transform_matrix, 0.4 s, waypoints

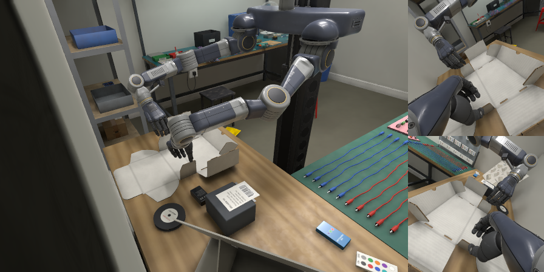R 600 -107 100, -17 5 -98, -5 100 6, 23, tips 15 28 124, 21 66 126, 4 66 125, -13 66 122, -28 68 109. L 603 122 99, -18 -4 -98, 7 100 -5, 23, tips 15 -28 125, 21 -66 125, 4 -65 125, -12 -66 122, -27 -68 110. Base. Camera 880 787 637, -39 -75 -54, -86 51 -7
right matrix: -0.984 -0.047 -0.174 0.600 -0.056 0.997 0.047 -0.107 0.171 0.056 -0.984 0.100; gripper: 0.023; thumb: 0.015 0.028 0.124; index: 0.021 0.066 0.126; middle: 0.004 0.066 0.125; ring: -0.013 0.066 0.122; little: -0.028 0.068 0.109
left matrix: -0.982 0.067 -0.177 0.603 0.074 0.997 -0.037 0.122 0.174 -0.050 -0.984 0.099; gripper: 0.023; thumb: 0.015 -0.028 0.125; index: 0.021 -0.066 0.125; middle: 0.004 -0.065 0.125; ring: -0.012 -0.066 0.122; little: -0.027 -0.068 0.110
base: 0.000 0.000 0.000

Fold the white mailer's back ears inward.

right matrix: -0.984 -0.047 -0.172 0.604 -0.055 0.998 0.040 -0.106 0.170 0.049 -0.984 0.054
left matrix: -0.982 0.058 -0.178 0.605 0.065 0.997 -0.039 0.124 0.175 -0.050 -0.983 0.054; index: 0.022 -0.067 0.125; ring: -0.013 -0.066 0.122; little: -0.027 -0.069 0.110
